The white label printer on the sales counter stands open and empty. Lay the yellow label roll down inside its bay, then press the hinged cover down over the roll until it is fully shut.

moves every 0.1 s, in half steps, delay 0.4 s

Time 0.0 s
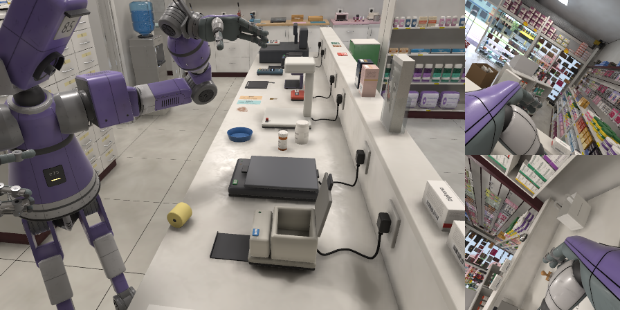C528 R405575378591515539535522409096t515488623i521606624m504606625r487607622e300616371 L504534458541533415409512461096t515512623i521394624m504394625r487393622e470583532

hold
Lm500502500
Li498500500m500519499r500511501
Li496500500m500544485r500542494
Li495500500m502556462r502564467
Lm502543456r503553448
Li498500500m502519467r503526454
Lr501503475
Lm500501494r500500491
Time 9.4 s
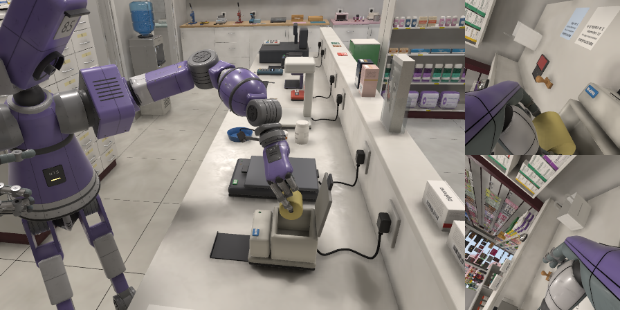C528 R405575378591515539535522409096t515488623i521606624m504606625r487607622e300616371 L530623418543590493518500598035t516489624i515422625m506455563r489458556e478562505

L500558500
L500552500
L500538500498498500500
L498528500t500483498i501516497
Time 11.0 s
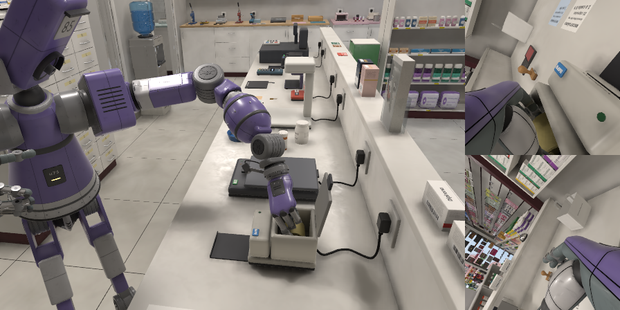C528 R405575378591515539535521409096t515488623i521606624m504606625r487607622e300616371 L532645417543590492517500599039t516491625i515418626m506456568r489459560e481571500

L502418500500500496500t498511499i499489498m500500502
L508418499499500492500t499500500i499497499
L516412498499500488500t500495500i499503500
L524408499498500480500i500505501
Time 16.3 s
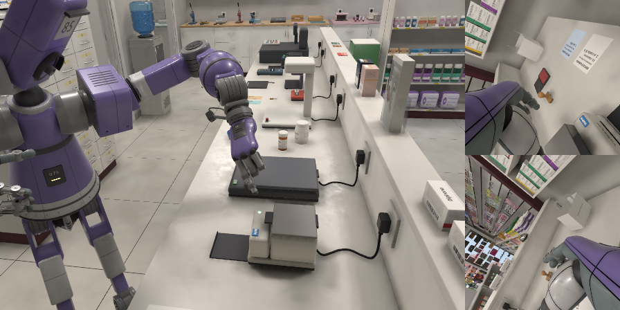C528 R405575378591514539535521409096t515488623i521606624m504606625r487607622e300616371 L510608422543590492517500598071t515512623i515395624m506457574r490459566e472556519

hold
hold
hold
hold
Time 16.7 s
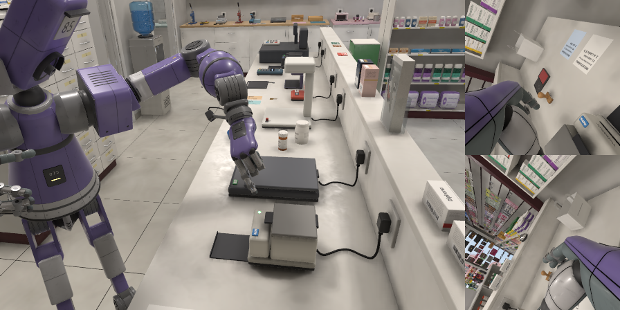C528 R405575378591515539535521409096t515488623i521606624m504606625r487607622e300616371 L510608422543590492517500598071t515512623i515395624m506457574r490459566e472556519

hold
hold
hold
hold
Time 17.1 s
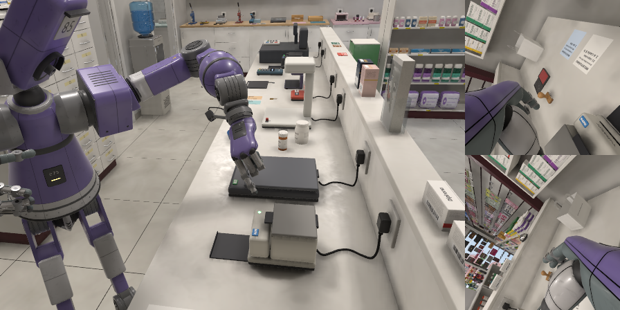C528 R405575378591515539535521409096t515488623i521606624m504606625r487607622e300616371 L510608422543590492517500598071t515512623i515395624m506457574r490459566e472556519

done
